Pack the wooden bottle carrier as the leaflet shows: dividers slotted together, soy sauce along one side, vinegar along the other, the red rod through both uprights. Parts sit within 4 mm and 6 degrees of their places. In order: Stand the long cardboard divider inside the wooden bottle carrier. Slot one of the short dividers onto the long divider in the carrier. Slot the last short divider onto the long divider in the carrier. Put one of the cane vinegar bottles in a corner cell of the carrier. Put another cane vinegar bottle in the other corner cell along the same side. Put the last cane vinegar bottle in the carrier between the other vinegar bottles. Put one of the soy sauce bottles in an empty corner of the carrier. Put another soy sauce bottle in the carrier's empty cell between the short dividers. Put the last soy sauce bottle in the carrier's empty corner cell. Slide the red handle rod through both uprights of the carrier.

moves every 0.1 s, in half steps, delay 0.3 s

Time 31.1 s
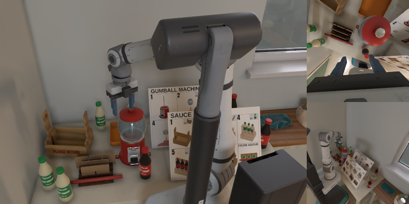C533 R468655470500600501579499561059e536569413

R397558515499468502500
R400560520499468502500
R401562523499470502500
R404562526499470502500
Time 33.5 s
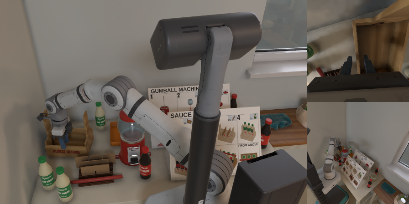C533 R397720492500600501504499600032e470621449

R502506501
hold
R500498500499500502468
hold
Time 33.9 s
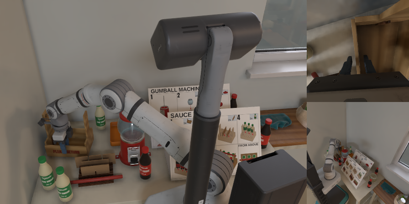C533 R397726492500600501504499600032e469625449

hold
hold
hold
hold
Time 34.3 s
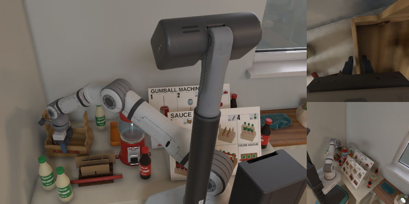C533 R397726492499600501504499600021e469625450

R502500501
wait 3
R504500499500494500500
R511500500500488500500
R515500499501482498500
